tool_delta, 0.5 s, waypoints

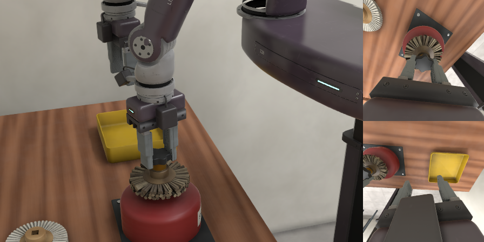R -129 431 1048, 1 100 0, -49 1 87, 70. L -52 513 844, 1 100 0, 84 -1 55, 40. Base. Camera 674, -1 46 89, 100 2 0

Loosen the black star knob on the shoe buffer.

R500500500 L500500500500500500519 B500500500
